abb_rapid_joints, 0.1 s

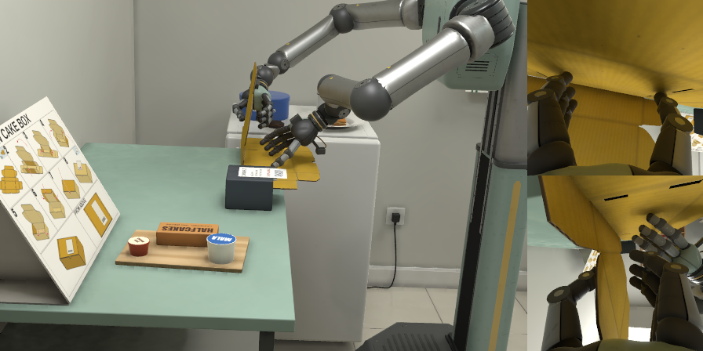R joints 81 46 -114 79 -1 43 -24, 628 -108 102, 13 91 -39, -99 14 -1, 38, tips 0 -27 143, 23 29 146, 0 29 146, -23 29 146. L joints 58 23 -87 106 -58 -80 64, 564 27 26, 77 2 -64, -12 99 -11, 119, tips 0 70 145, 23 -68 147, 0 -67 146, -23 -67 146. Torso joints 802. Base. Camera 637 1938 559, -2 -95 -30, -100 1 4
T_ROB_R: MoveAbsJ [81.2,46.1,-114.2,78.9,-1.4,42.7,-24.0], vmax, fine, tool0;
T_ROB_R: g_MoveTo 38.3;
T_ROB_R: Set_thumb [0.0,-27.0,143.2];
T_ROB_R: Set_index [23.0,29.1,145.9];
T_ROB_R: Set_middle [0.0,29.0,145.8];
T_ROB_R: Set_ring [-23.0,29.1,145.8];
T_ROB_L: MoveAbsJ [57.5,22.8,-86.9,105.8,-57.9,-79.9,64.0], vmax, fine, tool0;
T_ROB_L: g_MoveTo 119.2;
T_ROB_L: Set_thumb [0.0,69.6,145.3];
T_ROB_L: Set_index [23.0,-68.2,146.9];
T_ROB_L: Set_middle [0.0,-67.3,146.5];
T_ROB_L: Set_ring [-23.0,-67.3,146.5];
Set_torso [801.9];
Set_base [0.0,0.0,0.0];

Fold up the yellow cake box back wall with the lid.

T_ROB_R: MoveAbsJ [80.9,45.8,-113.7,78.4,-1.2,42.9,-23.5], vmax, fine, tool0;
T_ROB_R: g_MoveTo 48.8;
T_ROB_R: Set_thumb [0.0,-34.4,145.3];
T_ROB_R: Set_index [23.0,31.5,146.8];
T_ROB_R: Set_middle [0.0,31.6,146.7];
T_ROB_R: Set_ring [-23.0,31.5,146.8];
T_ROB_L: MoveAbsJ [60.7,23.1,-92.3,105.4,-53.9,-77.2,64.9], vmax, fine, tool0;
T_ROB_L: g_MoveTo 104.7;
T_ROB_L: Set_thumb [0.0,64.1,147.2];
T_ROB_L: Set_index [23.0,-55.2,149.8];
T_ROB_L: Set_middle [0.0,-67.6,146.4];
T_ROB_L: Set_ring [-23.0,-67.6,146.4];
Set_torso [800.9];
Set_base [0.1,0.0,0.0];
